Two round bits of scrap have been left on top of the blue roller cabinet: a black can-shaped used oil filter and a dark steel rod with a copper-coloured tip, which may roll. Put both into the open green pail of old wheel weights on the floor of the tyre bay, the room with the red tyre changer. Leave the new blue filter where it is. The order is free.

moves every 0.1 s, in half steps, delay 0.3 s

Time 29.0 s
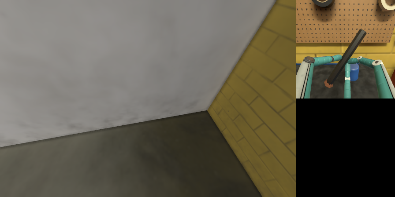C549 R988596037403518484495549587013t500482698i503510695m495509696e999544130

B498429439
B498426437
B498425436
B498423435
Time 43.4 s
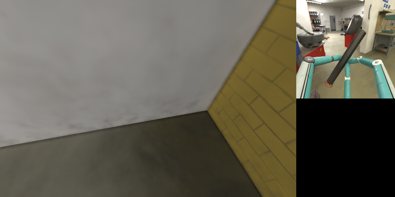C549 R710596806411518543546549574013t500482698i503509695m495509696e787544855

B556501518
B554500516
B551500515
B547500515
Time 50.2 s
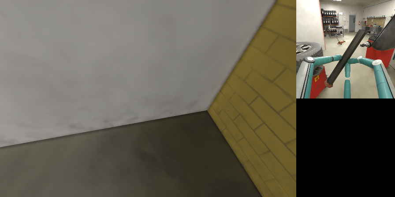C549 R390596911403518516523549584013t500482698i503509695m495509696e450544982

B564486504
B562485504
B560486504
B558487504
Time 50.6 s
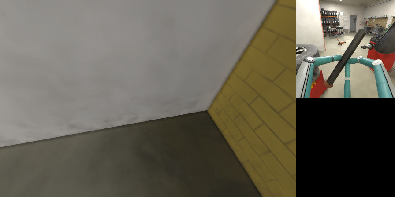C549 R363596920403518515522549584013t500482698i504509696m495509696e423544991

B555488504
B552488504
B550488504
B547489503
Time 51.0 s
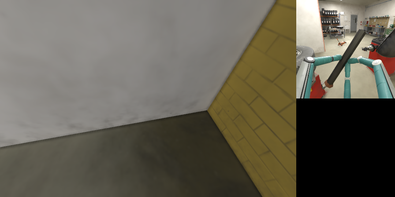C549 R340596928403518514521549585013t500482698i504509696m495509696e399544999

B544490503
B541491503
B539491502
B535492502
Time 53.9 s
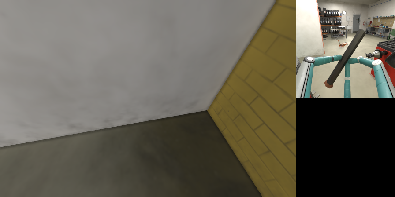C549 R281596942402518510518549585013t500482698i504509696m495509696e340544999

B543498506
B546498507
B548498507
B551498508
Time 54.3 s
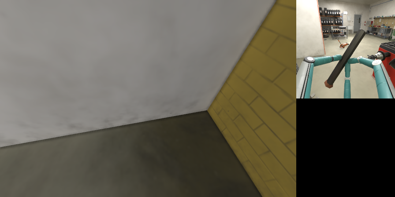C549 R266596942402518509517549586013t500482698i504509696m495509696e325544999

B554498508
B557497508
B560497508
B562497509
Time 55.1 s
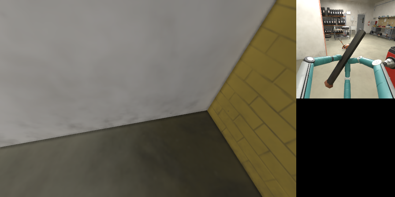C549 R222596941402518505513549586013t500482698i504509696m495509696e277544999

B572497510
B574497510
B576497511
B577497511
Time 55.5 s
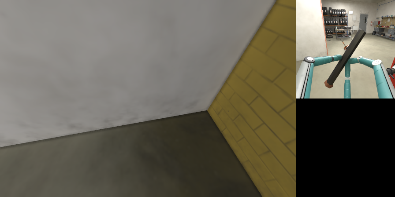C549 R194596939402518502510549587013t500482698i504509696m495509696e247544999

B578497512
B578497512
B579497511
B580496511
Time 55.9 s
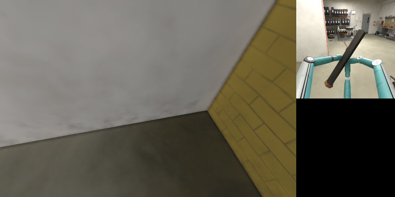C549 R159596936402518498507549587013t500482698i504509696m495509696e205544999

B580497512
B580497512
B580497512
B581496511
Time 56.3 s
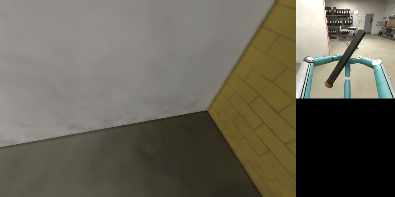C549 R127596931402518495504549587013t500482698i504509696m495509696e170544999

B580497511
B579497511
B578497512
B578497512
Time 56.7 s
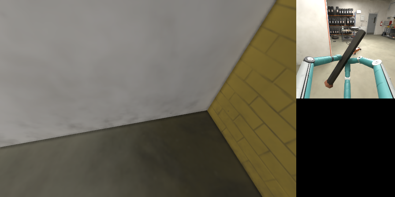C549 R095596926402518492501549587013t500482698i504509696m495509696e135544999

B577497511
B576497511
B574497511
B572497510
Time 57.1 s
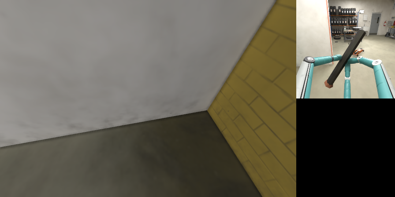C549 R063596919402518488498549587013t500482698i504509696m495509696e101544999

B570497510
B569497510
B567497510
B565497509
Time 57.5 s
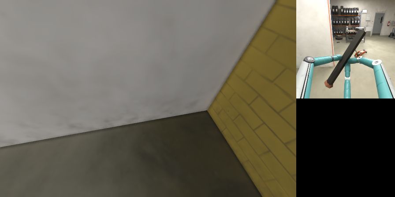C549 R037596913403518486496549587013t500482698i504509696m495509696e077544999

B562497509
B560497509
B557498508
B554498508
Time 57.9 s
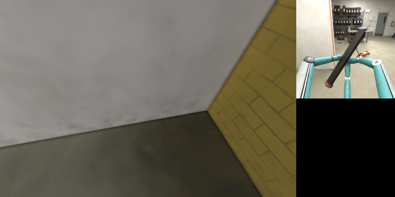C549 R007596906403518483494549587013t500482698i504509696m495509696e041544992

B551498507
B548498507
B545498507
B542498506
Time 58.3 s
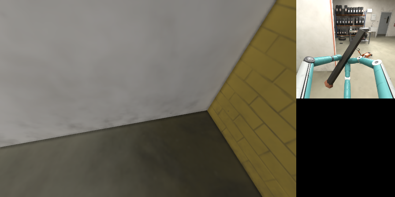C549 R000596899404518480491549587013t500482698i504509696m495509696e017544986

B539498506
B536498505
B532498505
B529499504
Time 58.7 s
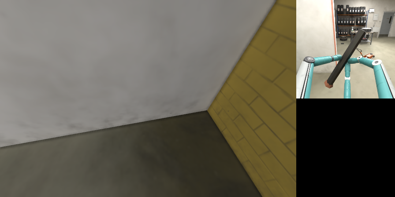C549 R000596893404518479490549587013t500482698i504509696m495509696e000544981

B525499504
B521499503
Rt499522492i486482491m516484491 B517499502
B514499502
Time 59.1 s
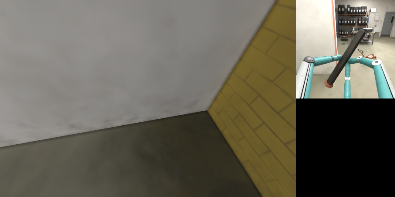C549 R000596890404518477489549586013t500482698i504509696m495509696e000544978

B510500502
Rt499522492 B506500501
Rt499522492 B503500500
Rt499522492 B504498503
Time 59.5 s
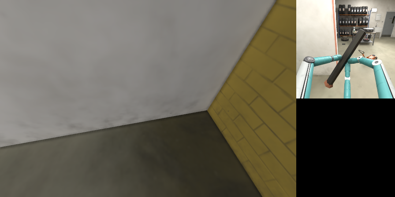C549 R000596887404518477488549586013t500482698i503509696m495509696e000544976

Rt499522492 B508496510
Rt499522492 B514494517
Rt499522492 B520491524
Rt499522492 B527488531
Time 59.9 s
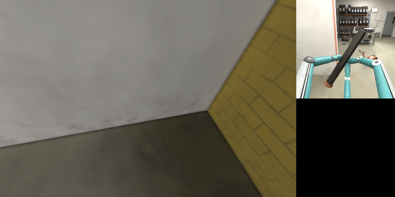C549 R000595886405517476487549586013t500482698i503509696m495509696e000544975

Rt499522492 B533486539
Rt499522492 B538484545
Rt499522492 B543482551
Rt499522492 B549481557
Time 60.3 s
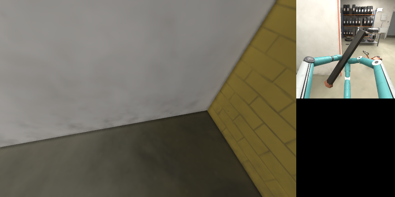C549 R000596877407518469481549585013t500482698i503509696m495509696e000544967

Rt499522492 B553480562
Rt499522492 B557478567
Rt499522492 B561476571
Rt499522492 B565475575
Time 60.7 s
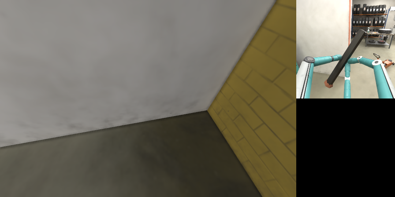C549 R000595858412518455468549581013t500482698i503509696m495509696e000544948

Rt499522492 B567475577
Rt499522492 B569474580
Rt499522492 B570474582
Rt499522492 B572473583
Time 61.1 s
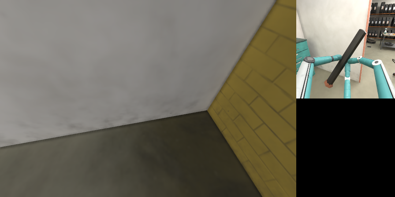C549 R000596829424518438452549573013t500482698i503509696m495509696e000544918

Rt499522492 B572473584
Rt499522492m517484491 B572473584
Rt499522492 B571474583
Rt499522492 B570474581
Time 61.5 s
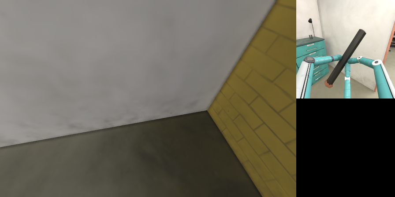C549 R000596799438518424438549561013t500482698i503509696m495509696e000544888

Rt499522492 B568474579
Rt499522492 B566475576
Rt499522492 B563476573
Rt499522492i487482491 B559477569
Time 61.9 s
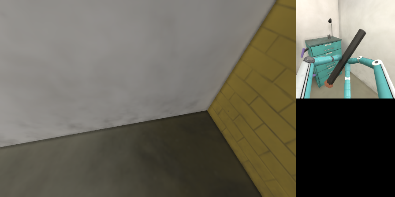C549 R000596761460518410424549543013t500482698i504509696m495509696e000544834

Rt499522492 B555478565
Rt499522492 B551480560
Rt499522493 B546482554
Rt499522493 B541484548
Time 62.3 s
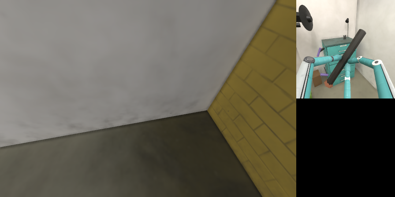C549 R000596734480518404417549526013t500482698i504509696m495509696e000544796

Rt499522493 B535485542
Rt499522492 B530487535
Rt499522492 B524489528
Rt499522492 B518492521
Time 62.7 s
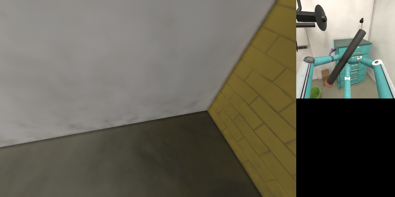C549 R000596716495518402414549513013t500482699i503509695m495509696e000544769

Rt499522492 B511495514
Rt499522492 B505498507
Rt499522492
Rt499522492
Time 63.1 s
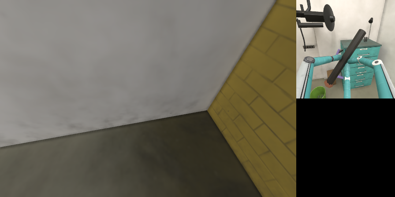C549 R000596708502518402413549507013t500482699i503509695m495509696e000544757

Rt499522492
Rt499522492
Rt499522492
Rt499522492i487483492
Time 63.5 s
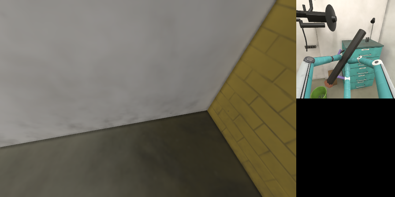C549 R000596708503518402413549506013t500482699i503509695m495509696e000544756

Rt499522492
Rt499522492
Rt499522492
Rt499522492
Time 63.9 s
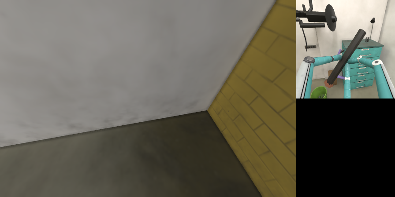C549 R000596708503518402413549506013t500482699i503509695m495509696e000544757

Rt499522492
Rt499522492
Rt499522492
R501500504t499522492
R503510503t499522492e491520499
R503522503t499522492e491536499
R503536503t499522492e491552499
R501548502t499522492e491562499
R501560504t499522492e492572496
R501570504t499522492e494582496
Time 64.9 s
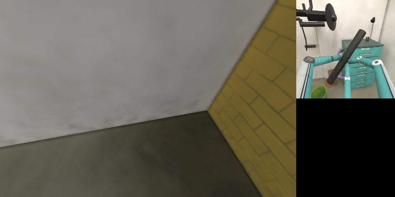C549 R000598708503518402413549506013t500482699i503509695m495509696e000547756

R503568501t499522492e494580496
R503560501t499522492i488482492e494568496
R503546501t499522492e494556496
R501546504t499522492e494556496
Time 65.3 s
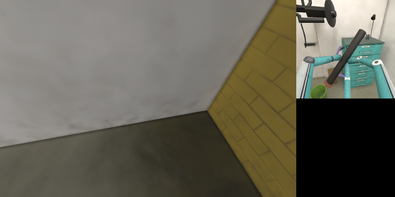C549 R000609708503518402413549506013t500482699i503509695m495509696e000558756

R501542504t499522492e493554494
R501546504t499522492e493558494
R503550503500500500500t499522492e495560493
R503548503t499522492e495558493
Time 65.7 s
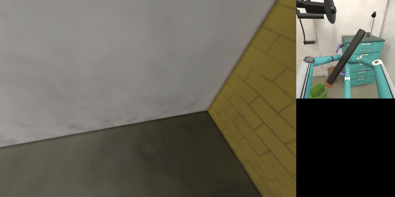C549 R000619707503518402413549506013t500482699i504509695m495509696e000572755

R503542503t499522492e495554493
R503540503t499522492e495552491
R501546504500500500500t499522492e494560489
R501550502t499522492e494564489
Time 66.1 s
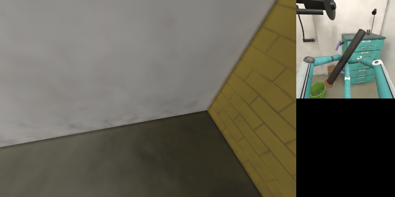C549 R000627707503518402413549506013t500482699i504509695m495509696e000579754

R501550502t499522492i488483492e494564489
R503542503t499522492e496558489
R503542503t499523492e496560489
R503542503t499522492e495560487
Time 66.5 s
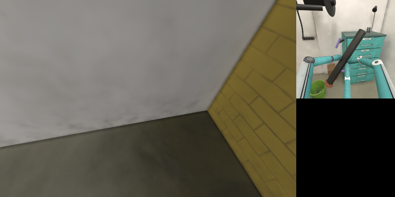C549 R000635707503518402413549506013t500482699i504509695m495509696e000589752

R501546502t499522492e495564487
R501542504t499522492e496562484
R501534504t499523492e496562482
R503520503t499523492e495550487
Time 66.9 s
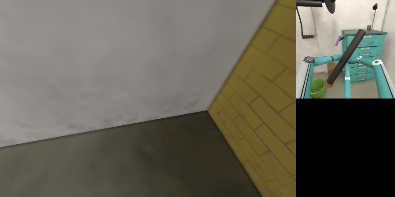C549 R000643707503518402413549506013t500482699i504509695m495509696e000599750

R503506503498500501500t499522492
Rt498522492
Rt498522492
Rt498523492
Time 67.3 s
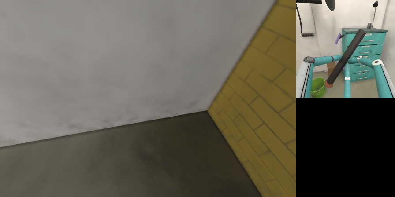C549 R000649707503518402413549506013t500482699i504509695m495509696e000609748

Rt498523492
Rt498522492
R501498504t498522492
R494514502505504496500t498522492
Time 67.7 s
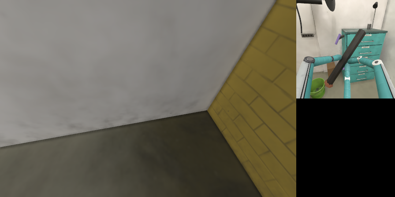C549 R000649708503518402413549506013t500482699i504509695m495509696e000611747

R480542499515514488500t498523492
R468570493525522482500t498523492
R460584491530528478500t498522492
R458588490530528478500t498522492
R459590492530528478500t498523492
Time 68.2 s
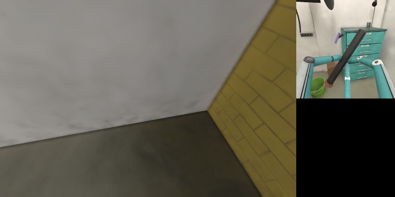C549 R000653707500522402415552512013t500482699i504509695m495509696e000615748

R458590490530528478500t498523492
R457590488532530476500t498523492
R457588488532530476500t498522492
R455588489532530476500t498522492
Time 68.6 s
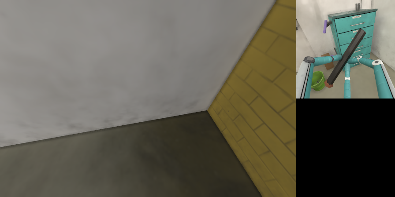C549 R000669706488540409426558535013t500482699i504509695m495509696e000626751

R455588489532528477500t498523492
R455588489532528477500t498523492
R457588488532528477500t498523492
R455588487530528478500t498522492
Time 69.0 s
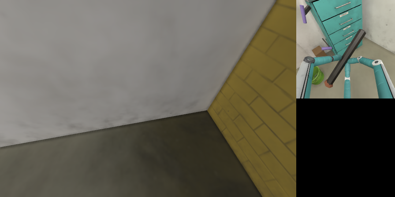C549 R000686704480558421442558557013t500482699i504509696m495509696e000635754

R455590487530528476500t498522492
R452590486530528476500t498523492
R454588485532528476500i485484492m515485492
R452588486532528477500
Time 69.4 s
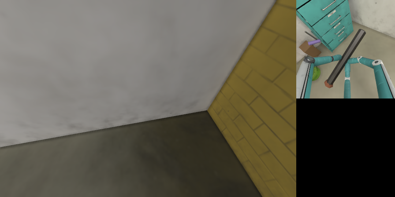C549 R000701703478573435458553574013t500482699i504509696m495509696e000639757

R453590488532528477500
R452590486530528478500
R452590486530528476500
R451590484530530476500
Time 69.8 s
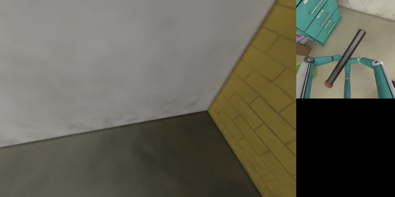C549 R000720701479587456481541589013t500482699i504509696m495509696e000645763

R450590484532530476500
R450592486532528476500
R450592484532528476500
R450592486530528478500
